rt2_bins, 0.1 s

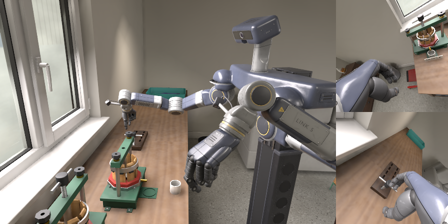R 547 -529 212, 0 1 -100, -20 -98 -1, 54, tips 15 13 124, 24 81 125, 6 81 125, -10 40 66, -21 39 60. L 397 380 404, 0 0 -100, -98 -17 0, 16, tips 15 -31 125, 24 -63 125, 6 -63 125, -10 -41 66, -21 -39 60. Base. Camera 576 818 735, -20 -93 -31, -98 21 1

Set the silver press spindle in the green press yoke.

0 121 112 121 128 127 124 113 128 128 128 128 128 128 128 128 128 128 128 128 128 128 128 128 128 128 128 128 128 211 128 128 128 128 128 128 128 128 128 128 128 128 128 128 128 128 128 128
